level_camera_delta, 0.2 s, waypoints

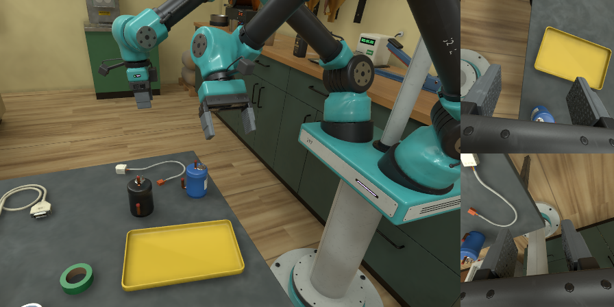R -235 305 808, 11 99 2, -17 0 99, 56. L 18 259 544, 26 75 -61, -92 0 -38, 82. Camera 1243, 3 50 86, 100 -7 0

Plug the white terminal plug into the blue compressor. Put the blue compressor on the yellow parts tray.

R470530480500499501494 L490530530484532496499
